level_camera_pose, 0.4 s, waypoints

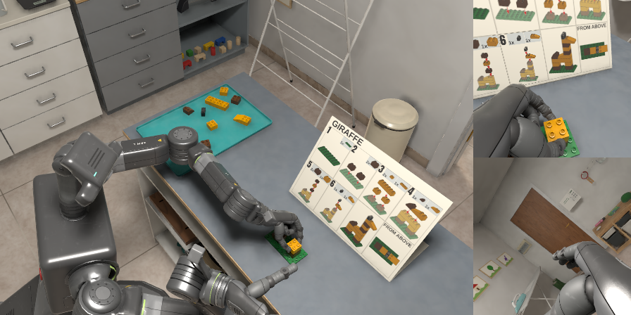R 121 750 333, 97 -6 25, 24 -10 -96, 96, tips 15 -12 123, 21 106 124, 4 106 125, -13 107 122, -28 104 102. L 170 1123 658, 36 82 -45, -79 0 -62, 15, tips 15 -26 124, 15 -67 125, 7 -45 63, -10 -43 56, -22 -42 50. Base. Camera 1174, 0 75 66, 100 0 0
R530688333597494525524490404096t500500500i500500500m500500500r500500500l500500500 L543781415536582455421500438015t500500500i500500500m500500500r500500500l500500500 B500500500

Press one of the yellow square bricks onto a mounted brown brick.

L543782414536582455421500438000t501488497i502513497r500501500
